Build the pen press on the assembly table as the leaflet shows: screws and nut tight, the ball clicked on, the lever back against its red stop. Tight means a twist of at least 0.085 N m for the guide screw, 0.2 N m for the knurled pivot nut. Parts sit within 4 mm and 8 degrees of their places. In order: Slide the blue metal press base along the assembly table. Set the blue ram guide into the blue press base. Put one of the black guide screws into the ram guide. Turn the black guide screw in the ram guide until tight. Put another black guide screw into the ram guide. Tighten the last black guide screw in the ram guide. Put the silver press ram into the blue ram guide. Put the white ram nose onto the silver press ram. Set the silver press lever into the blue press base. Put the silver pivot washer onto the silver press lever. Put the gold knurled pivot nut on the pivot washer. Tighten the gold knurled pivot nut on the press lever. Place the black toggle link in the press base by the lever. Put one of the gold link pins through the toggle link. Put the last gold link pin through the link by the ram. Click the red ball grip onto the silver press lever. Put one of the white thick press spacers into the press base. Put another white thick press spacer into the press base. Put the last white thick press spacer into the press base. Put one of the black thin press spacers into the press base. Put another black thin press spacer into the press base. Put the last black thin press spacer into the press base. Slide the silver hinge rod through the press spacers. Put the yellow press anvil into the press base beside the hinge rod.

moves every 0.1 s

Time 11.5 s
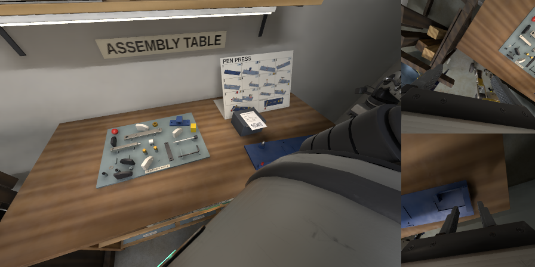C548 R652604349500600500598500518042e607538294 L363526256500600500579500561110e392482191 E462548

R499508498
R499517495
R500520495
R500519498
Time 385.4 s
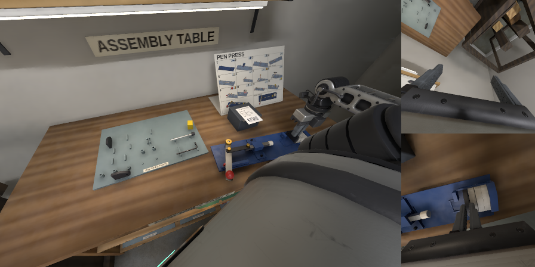C548 R599608347501600500598499522008e610544277 L374475248460588525435492425110e402475180 E461548

R502504500
R503502500
hold
hold
hold
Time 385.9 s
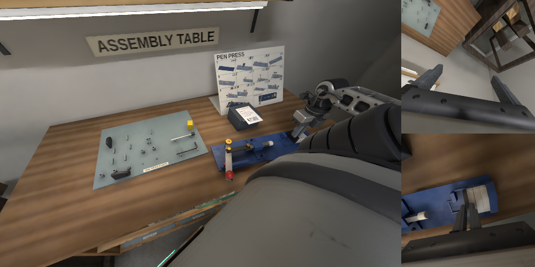C548 R600608347501600500598499522008e610545277 L374475248460588525435492425110e402475180 E461548

R500499501500500500510
R500500501500500500505
R500500500
hold
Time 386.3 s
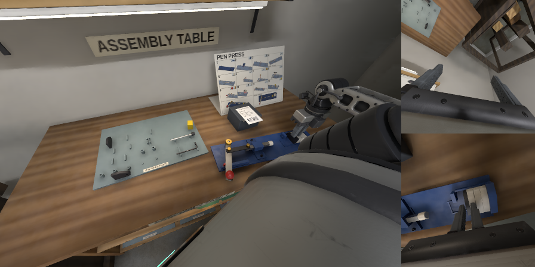C548 R600608348501600500598499522013e610545277 L374475248460588525435492425110e402475180 E461548

hold
hold
R499488500500499500500
R494478499500497500520
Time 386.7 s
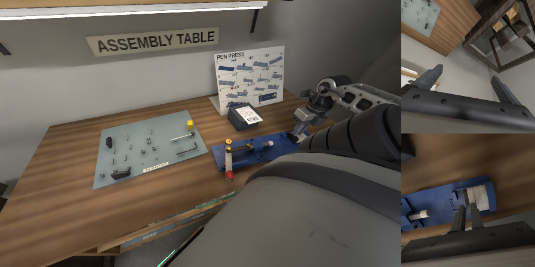C548 R599605348501600500597499523014e610544277 L374475248460588525435492425110e402475180 E461548

R476484496500492500500
R458494494500486500500e499501505
R450499494500483500500e498502510
R449500494500483500500e498499514
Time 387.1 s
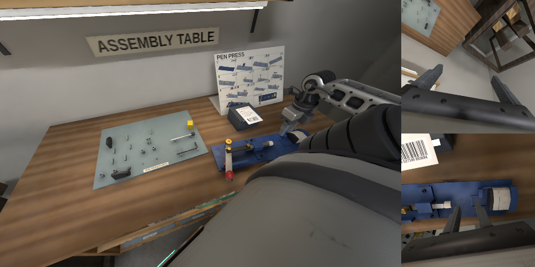C548 R581602345502600500590498543033e610543279 L374475248460588525435492425110e402475180 E461548

R448501493500482500500
R448500493500482501500
R449500493500483501500e494494527
R449500493500483501500e491494532
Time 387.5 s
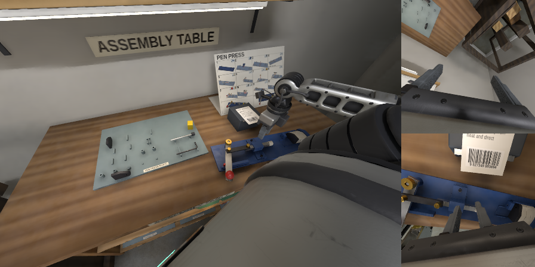C548 R561602343501600501578498563033e608541289 L374475248460588525435492425110e402475180 E461548

R449500493500482501500e488489537
R449500493499482500500e483485543
R449500493499483500500e478481546
R449500494500483501500
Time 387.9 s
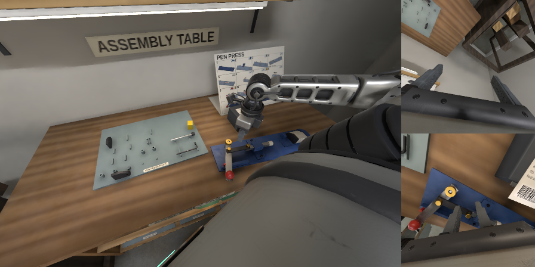C548 R535602340501600501555499584033e601534308 L374475248460588525435492425110e402475180 E461548

R449500493500482501500
R449500492500482501500
R449500493500483501500
R450500494500484501500
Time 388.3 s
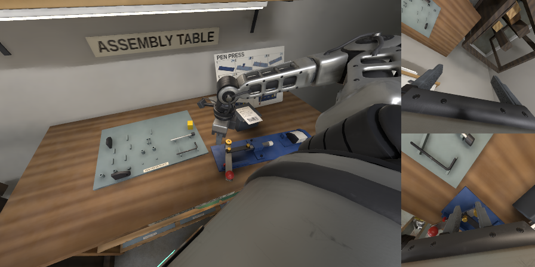C548 R513602336501600501531499595033e584526328 L374475248460588525435492425110e402475180 E461548

R457500494500485500500
R467499495500488500500
R482499498500494501500
R494500500
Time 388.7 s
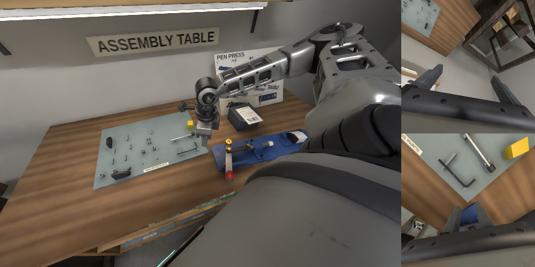C548 R501602335500600501517499599033e569523336 L374476248460588525435492425110e402475180 E461548

hold
hold
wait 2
R501500500
hold
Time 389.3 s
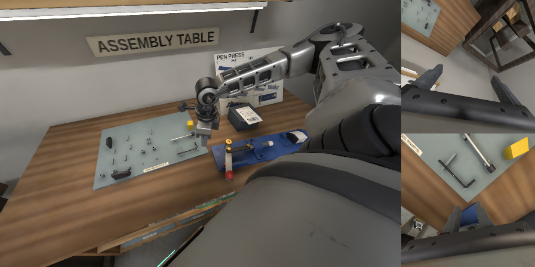C548 R501602335500600501517499599033e569523336 L374475248460588525435492425110e402475180 E461548

hold
hold
B500500504
B500500516
B500500532
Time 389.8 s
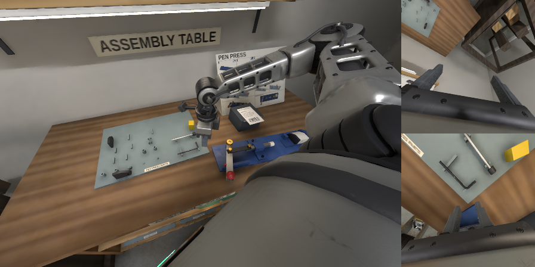C548 R501602335500600501517499599033e569523336 L374475248460588525435492425110e402475180 E461548

L499500498 B500500547
R499500499500499500500 B500500558
B500500564
R499500500 B500500566
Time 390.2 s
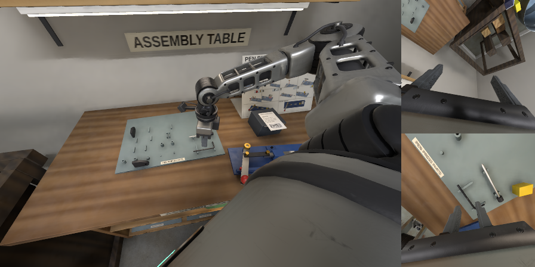C548 R501602335500600501516499599033e566523338 L374475247460588525435492425110e403475177 E461548

B500500563
B500500555
R501500500 B500500543
B500500529
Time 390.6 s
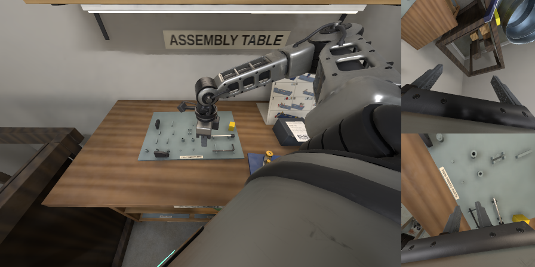C548 R501602335500600501516499599033e569523337 L374475247460588525435492425110e402475180 E461548

L501500501 B500500513
R501500500 L501500502
hold
hold
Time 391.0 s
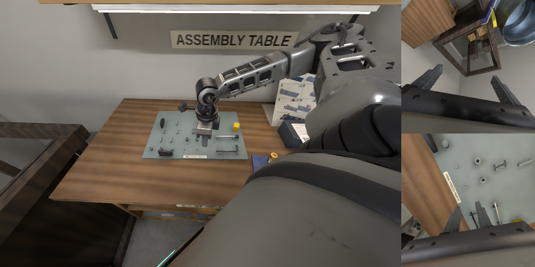C548 R501602335500600501516499599033e569523336 L375475248460588525435492425110e402475180 E461548

R500500500
hold
hold
R494500499500488500500
R488500498500474500500
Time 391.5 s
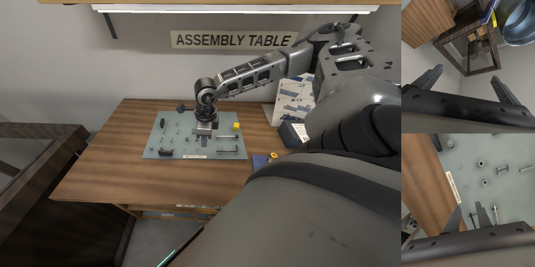C548 R499602335500600501503499600033e568523337 L375475248460588525435492425110e402475180 E461548

R484500498500466500500
R482500498500462500500
R482499498500460500500e480494506
R482500498500459500500
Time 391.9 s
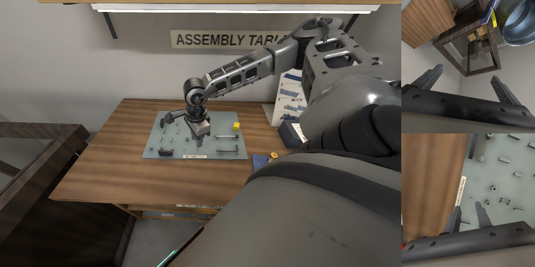C548 R492602334500600501447499585033e560522340 L375475248460588525435492425110e402475180 E461548

R482500497500459500500
R482500497499460500500
R482499497499460500500
R482500498500461500500e480497503
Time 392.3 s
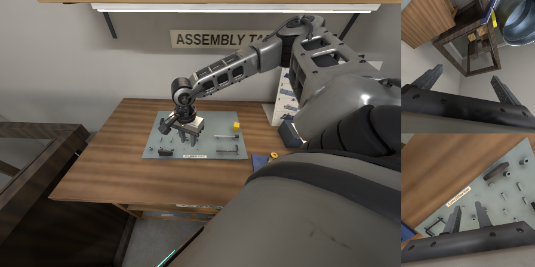C548 R484602333500600500408500539033e552521342 L375475248460588525435492425110e402475180 E461548

R485500498500467501500e483497502
R488500498500474501500
R490500498500476500500
R489500499500474500500
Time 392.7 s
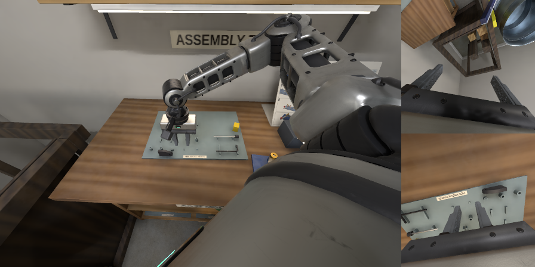C548 R478602332499600499400499497033e545521343 L375475248460588525435492425110e402475180 E461548

R485500499500468500500
R483500498500463500500
R482500497500460500500e480497500
R482500497500459500500
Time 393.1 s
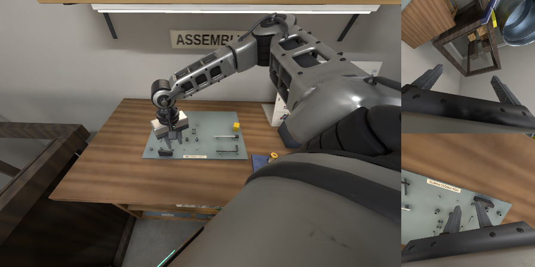C548 R470602331500600499417499444033e538521343 L375475248460588525435492425110e402475180 E461548

R482500498500459500500
R482500498500460500500
R482500497500460501500
R482500497500460501500
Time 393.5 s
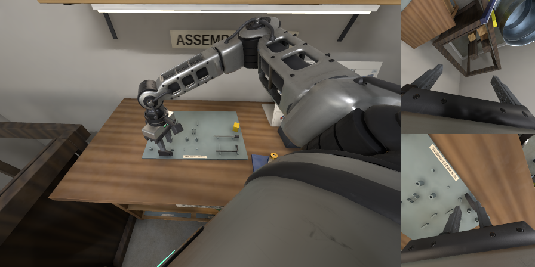C548 R463602330500600499465499406033e530522343 L375475248460588525435492425110e402475180 E461548

R485502498500466500500
R489504499500475500500
R494503500501487500500
R498501500501496501500
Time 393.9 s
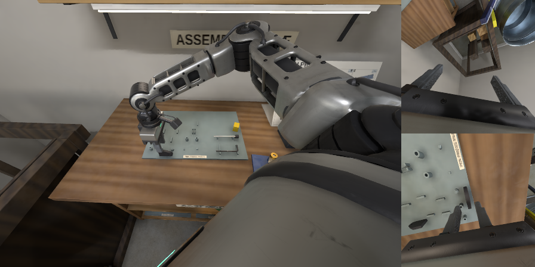C548 R458603330500600500496500400033e525523342 L375475248460588525435492425110e402475180 E461548

hold
hold
R500508500
R501515500e494503499
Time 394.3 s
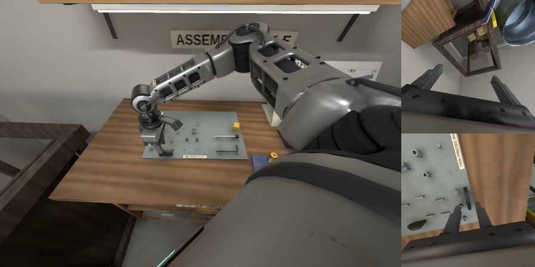C548 R458606330500600500496500400033e525524342 L375475248460588525435492425110e402475180 E461548

R501515499e494503499
R500511500500500500500e498506500
R500508500
R500504500
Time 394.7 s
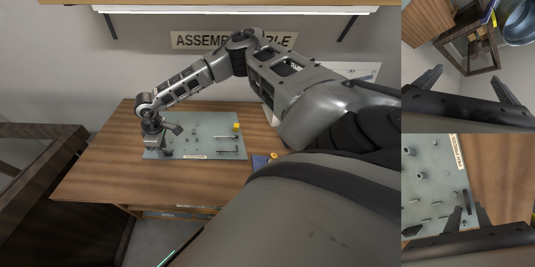C548 R459611329500600500496500400033e523526342 L375476248460588525435492425110e402475180 E461548

hold
hold
R500500500500500500467
hold
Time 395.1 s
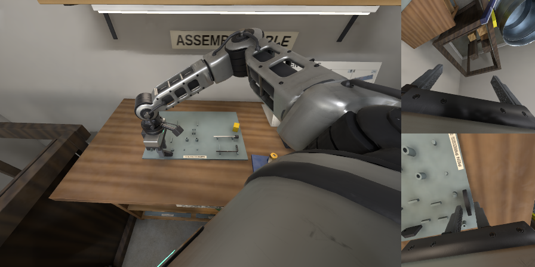C548 R459611329500600500496500400012e523527342 L375476248460588525435492425110e402475180 E461548

hold
hold
R500499500
R500492500
R500483500
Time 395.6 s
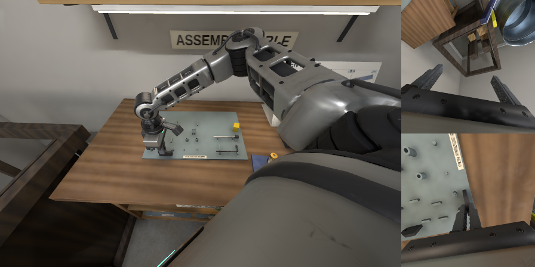C548 R459610329500600500496500400008e524526342 L375476248460588525435492425110e402475180 E461548

R500475500
R500471500
R500474500
R500479500
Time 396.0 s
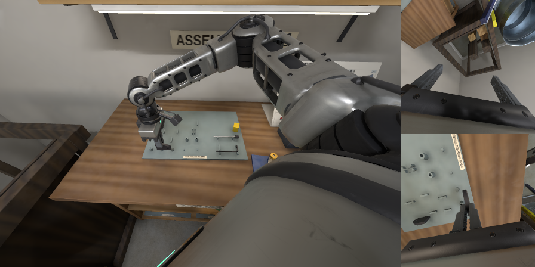C548 R459598329500600500496500400008e526521342 L375476248460588525435492425110e402475180 E461548

R500488500
hold
hold
B500500499
B500500491
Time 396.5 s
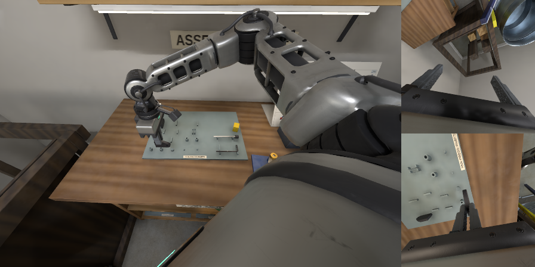C548 R459595329500600500496500400008e527519342 L375476248460588525435492425110e402475180 E461548

B500500476
B500500460
R501500501 L501500502 B500500447
B500500438
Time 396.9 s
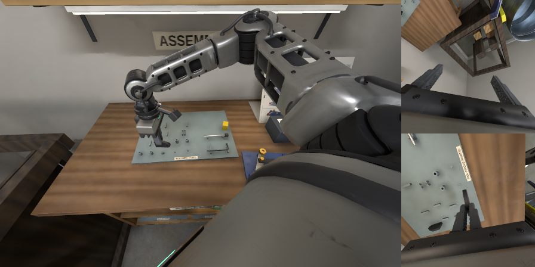C548 R459595330500600500496500400008e527519342 L375476248460588525435492425110e402475180 E461548

B500500434
R501500500 L500500501 B500500436
B500500442
R500500500 B500500452
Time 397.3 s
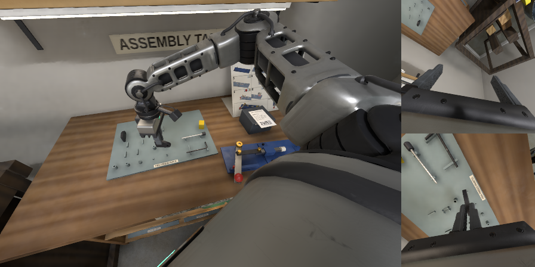C548 R459595329500600500496499400008e527519342 L375476248460588525435492425110e402475180 E461548

L500500499 B500500466
R499500500 L500500498 B500500483
hold
R499500499 L499500498
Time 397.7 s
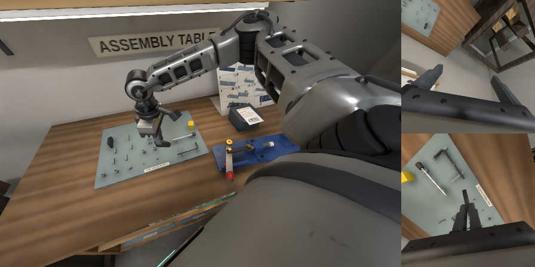C548 R459595330500600500496500400008e527519342 L375476248460588525435492425110e402475180 E461548

R499500499
hold
hold
R514500502500512500500
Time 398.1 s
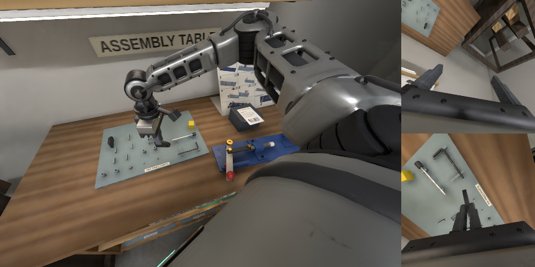C548 R459595329500600500496500400008e527519342 L375476248460588525435492425110e402475180 E461548

R528500504500526500500
R538500505500535500500
R543500505500539499500
R545500506500541499500
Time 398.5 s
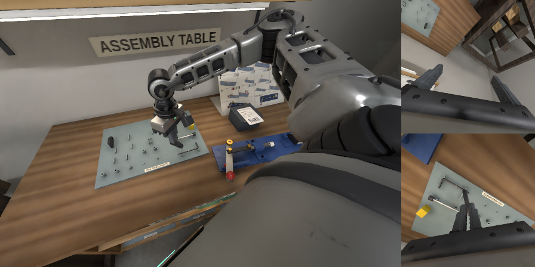C548 R474595331500600500449500414008e542519343 L375476248460588525435492425110e402475180 E461548

R546500506500542500500e546499493
R546500506500542500500
R545500505499542499500
R545500505499542499500
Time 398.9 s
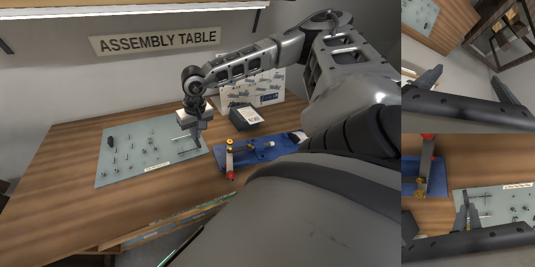C548 R494595334500600499408499462008e564519338 L375475248460588525435492425110e402475180 E461548

R546500506500542499500
R546500506500542499500
R545500506500542499500
R545500506500542499500
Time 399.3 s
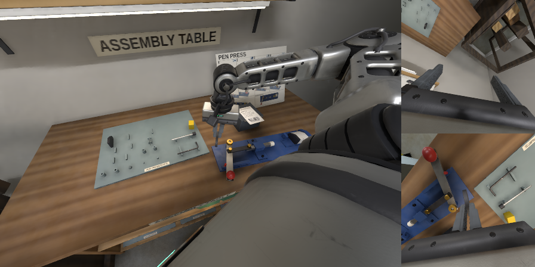C548 R515595336500600499403500525008e585526326 L375475248460588525435492425110e402475180 E461548

R545500506500541499500
R545500505500541499500
R545500505500542499500
R545501506500542499500
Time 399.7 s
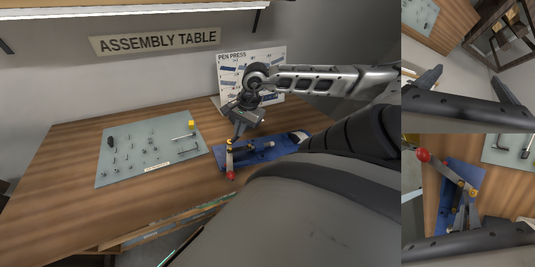C548 R532595338500600499432501573008e600533309 L375475248460588525435492425110e402475180 E461548

R545501506500541500500e520518459
R545500506500541499500
R545500506500542499500
R546501505500542499500e510511466
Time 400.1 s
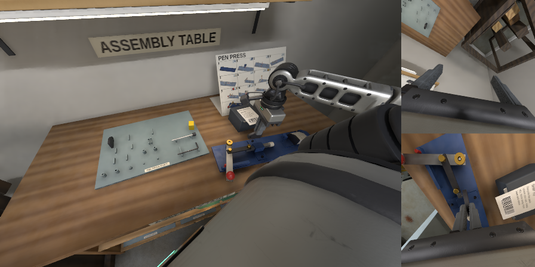C548 R555596341500600499498501600008e608540292 L375476248460588525435492425110e402475180 E461548

R545500506500541499500e507512470
R545500506500541499500e504510475
R545500506500542499500e503507479
R545500506500542499500e502506482
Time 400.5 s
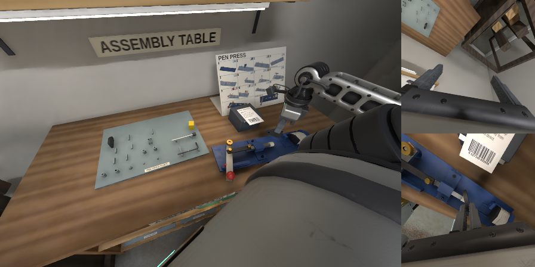C548 R575595343499600499559501581008e610544280 L375476248460588525435492425110e402475180 E461548

R545500506500541499500e501505486
R544500506500540499500e500505490
R541503505500538499500e500504493
R528510504500526500500e500503495
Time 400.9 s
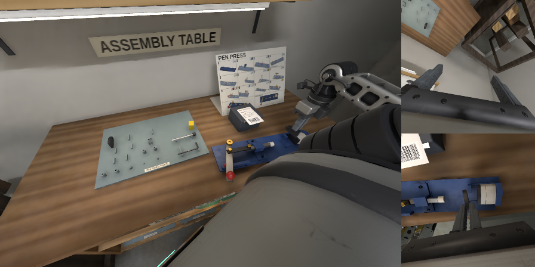C548 R595596345499600499595501532008e610546275 L375476248460588525435492425110e402475180 E461548

R513517502500512500500e499505497
R503513501e499504499
Re500500499
hold
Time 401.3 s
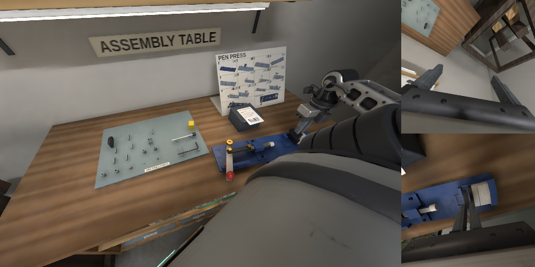C548 R598601346499600499598501521008e609548275 L375476248460588525435492425110e402475180 E461548

hold
R500500500
hold
R500500500501500499500
R500502501502500496500
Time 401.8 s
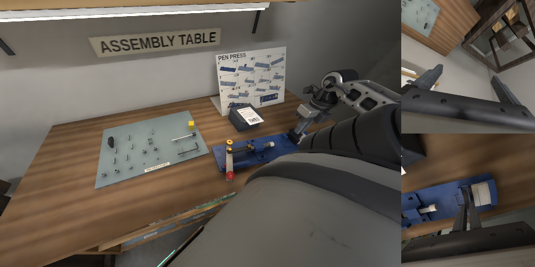C548 R598601346501600500598499522008e609548275 L375476248460588525435492425110e402475180 E461548

R500506501502500496500
R500512500
R500515499
R501513500
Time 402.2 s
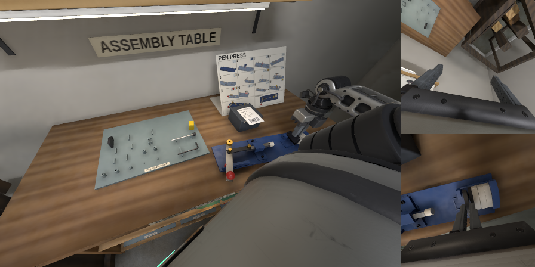C548 R598606346503600501598496522008e609548274 L375476248460588525435492425110e402475180 E461548

R500510500
R499508500
R501505500e499504500
R502502500
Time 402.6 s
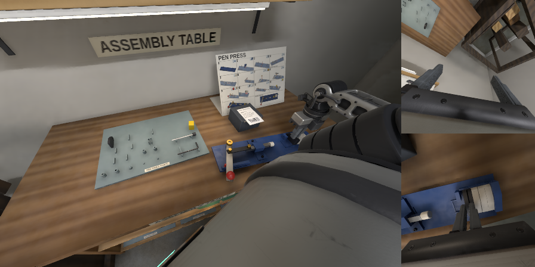C548 R598609346503600501598496522008e609548274 L375476248460588525435492425110e402475180 E461548

R502500500
hold
R501500500
hold
hold
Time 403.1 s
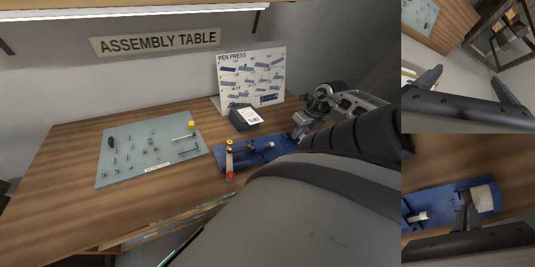C548 R599609346503600501598496522008e609549274 L375476248460588525435492425110e402475180 E461548

R500500500500500500510
R500500500500500500505
hold
hold
